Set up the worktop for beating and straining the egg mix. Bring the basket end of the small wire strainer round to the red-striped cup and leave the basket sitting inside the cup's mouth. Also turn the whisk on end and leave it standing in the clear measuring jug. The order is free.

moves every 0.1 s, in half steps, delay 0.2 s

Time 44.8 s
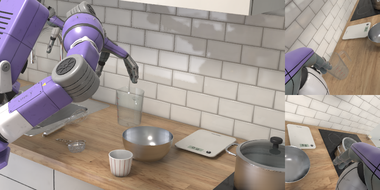C517 R480595611500600500599500517096t515488623i521606624m504606625r487607622e459575537 L426595709500600500401500483096t515512623i521394624m504394625r487393622e344589691

hold
R495508506500494500500t500505501i500495501m500495500r500495500
R485522517497486499500
R476538529494478499500t500504501i500495501m500495500r500495500
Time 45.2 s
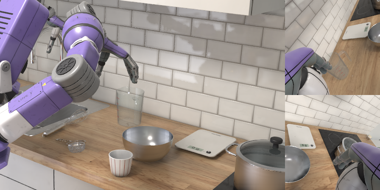C517 R480595611500600500599500517096t515488623i521605624m504606625r487606622e459575537 L426595709500600500401500483096t515512623i521394624m504394625r487393622e344589691

R469552539493470500500t500503501i500499500m500499500r500496500
R463560545493464500500t500510502i500495501m500498500
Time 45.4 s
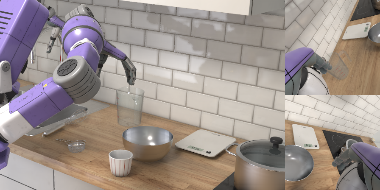C517 R479597613500600499598500522095t515492624i521601625m504602625r488602622e460576537 L426595709500600500401500483096t515512623i521394624m504394625r487393622e344589691

R461560546493464500500t500502500i500498500m500497500
R460560545493464500500t500506501i500497501
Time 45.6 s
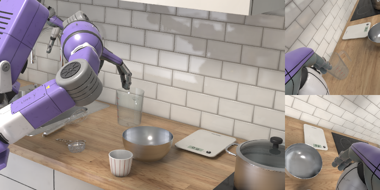C517 R474604618501600496594501535091t515494625i521600626m504601625r488600622e461579539 L426595709500600500401500483096t515512623i521394624m504394625r487393622e344589691

R462558543493464500500t500513501i500492501m500495500
R461560546493462500500t500497499i500501499m500499500
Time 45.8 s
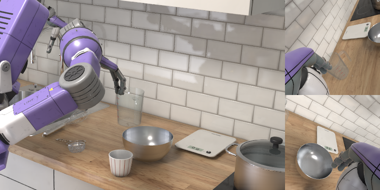C517 R470611623502600493588502548085t515498625i521597626m504599625r488599622e462582542 L426595709500600500401500483096t515512623i521394624m504394625r487393622e344589691

R461560546493464500500m500501500
R460560545493464500500i500506499
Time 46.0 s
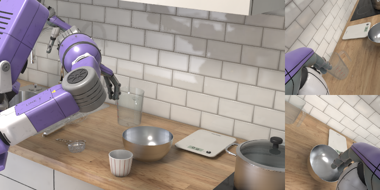C517 R466617628503599490580503560074t515505626i521592627m504596625r488599622e463585545 L426595709500600500401500483096t515512623i521394624m504394625r487393622e344589691

R462560543493464497500e501524533
R463558545494464499500e493506529
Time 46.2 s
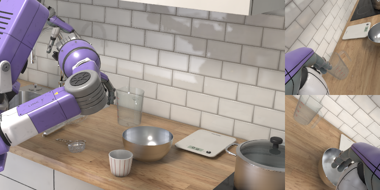C517 R462624633505599488571506570085t515497625i521597625m504598625r488599622e464588549 L426595709500600500401500483096t515512623i521394624m504394625r487393622e344589691

R460560545493464500500e487494531
R460560545493464500500e482488534
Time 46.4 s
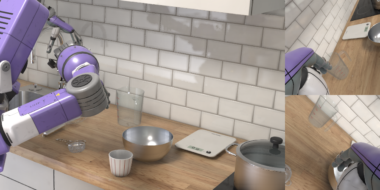C517 R459629637507599486563506577088t515496624i521599625m504598625r488599622e464591553 L426595709500600500401500483096t515512623i521394624m504394625r487393622e344589691

R461560546493464500500e486504539
R465556544494466499500e492526542
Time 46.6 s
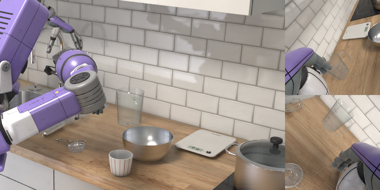C517 R453637643510598484549510587088t515495624i521598625m504598625r488599622e463590557 L426595709500600500401500483096t515512623i521394624m504394625r487393622e344589691

R465556541494466499500e492530542
R473544531496474501500e494526531
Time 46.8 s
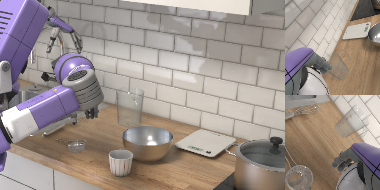C517 R451642646511598482540512591088t515495624i521598625m504598625r488599622e461590561 L426595709500600500401500483096t515512623i521394624m504394625r487393622e344589691

R479532522497480499500
R487518514500488500500
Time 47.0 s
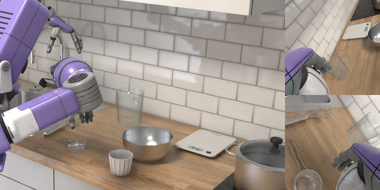C517 R446649652514597481526515596088t515495624i521598625m504598625r488599622e460593566 L426595709500600500401500483096t515512623i521394624m504394625r487393622e344589691

R495508506500496500500
hold
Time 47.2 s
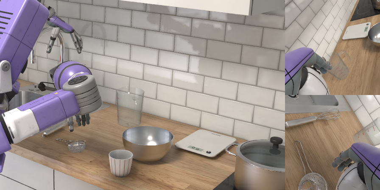C517 R445652654515597481520515597088t515495624i521598625m504598625r488599622e460596569 L426595709500600500401500483096t515512623i521394624m504394625r487393622e344589691

R502498499
hold
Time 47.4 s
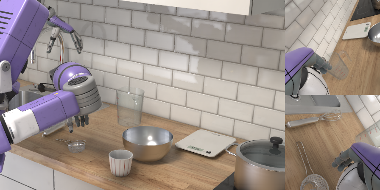C517 R444653654516597481519516597088t515495624i521598626m504598625r488599622e460597570 L426595709500600500401500483096t515512623i521394624m504394625r487393622e344589691

hold
R500514500t500503500i500497500m500497500r500497500
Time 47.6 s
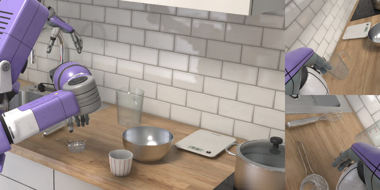C517 R444653654516597481519515597088t515495624i521598626m504598625r488599622e460596570 L426595709500600500401500483096t515512623i521394624m504394625r487393622e344589691

R500528500t500504501i500498500m500499500
R500542500t500509501i500496501m500497500
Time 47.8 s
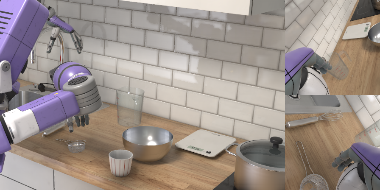C517 R444653654516597482519515597088t515495624i521598626m504598625r488599622e460596569 L426595709500600500401500483096t515512623i521394624m504394625r487393622e344589691

R500552500t500501500i500501500m500499500e509540503
R500548500t500503500i500498500m500498500e511548502
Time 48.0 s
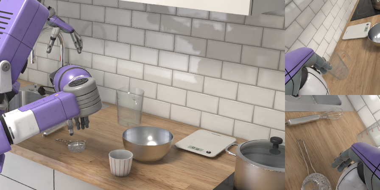C517 R444657654516597481519516597083t515498625i521596626m504597625r488596622e460598570 L426595709500600500401500483096t515512623i521394624m504394625r487393622e344589691

R500540500t500496499i500501499m500499500e508538502
R500530500i500500499m499500500e504530502
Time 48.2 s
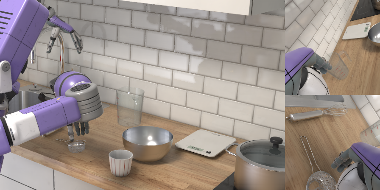C517 R444663654516597481519516597079t515501625i521596626m504596625r488596622e461602570 L426595709500600500401500483096t515512623i521394624m504394625r487393622e344589691

R500522500m500501500e504526499
R500512500t500499500e503518501
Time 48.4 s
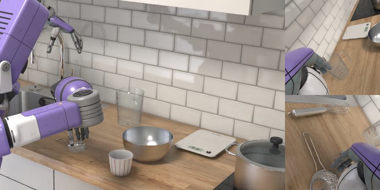C517 R444667654516597481519516597080t515500625i521595625m504595625r488596622e462606570 L426595709500600500401500483096t515512623i521394624m504394625r487393622e344589691

Re502508499
hold
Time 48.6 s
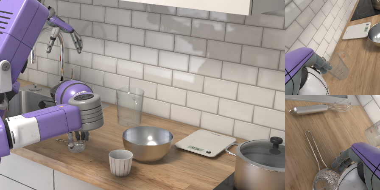C517 R444669654516597482519515597082t515498624i521595625m504595625r488596622e462609571 L426595709500600500401500483096t515512623i521394624m504394625r487393622e344589691

R500500500t500503500i500495500m500497500r500497500
Rt500505500i500493500m500495500r500495500
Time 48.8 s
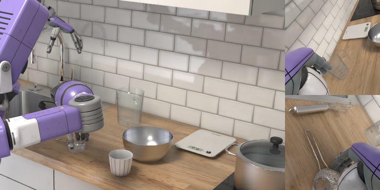C517 R444669654516597482519515597082t515498624i521595625m504596625r488596622e462610571 L426595709500600500401500483096t515512623i521394624m504394625r487393622e344589691

Rt500505500i500493501m500495500r500495500
Rt500505500i500493501m500495500r500495500
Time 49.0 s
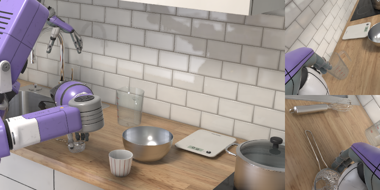C517 R444669654516597481519515597078t515500624i521593625m504594625r488594622e462610571 L426595709500600500401500483096t515512623i521394624m504394625r487393622e344589691

Rt500505500i500494500m500495500r500495500
Rt500505500m500495500r500495500
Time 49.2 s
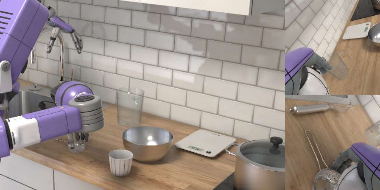C517 R444669654516597481519515597071t515503624i521588625m504591625r488591622e462610571 L426595709500600500401500483096t515512623i521394624m504394625r487393622e344589691

Rt500504500i500496500m500495500r500495500
Rt500504500i500499500m500495500r500495500
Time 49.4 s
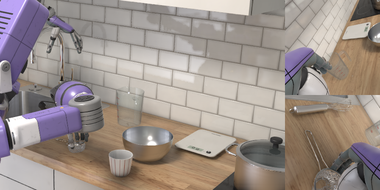C517 R444669654516597481519515597064t515506624i521584625m504587625r488588622e462610571 L426595709500600500401500483096t515512623i521394624m504394625r487393622e344589691

Rt500499500m500495500r500495500
Rm500495500r500495500
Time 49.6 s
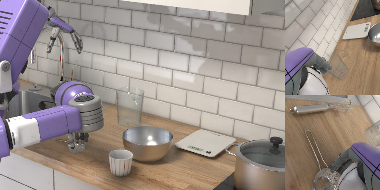C517 R444669654516597481519515597061t515507624i521583625m504584625r488584622e462610571 L426595709500600500401500483096t515512623i521394624m504394625r487393622e344589691

Rt500502500m499500500r500496500
Rt500509500i500497500m500501500
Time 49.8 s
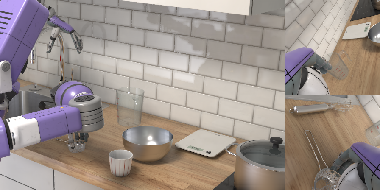C517 R444669654516597481519515597061t515507624i521583625m504582625r488581622e462610571 L426595709500600500401500483096t515512623i521394624m504394625r487393622e344589691

Rt500514500i500495500m500499500
Ri500493500
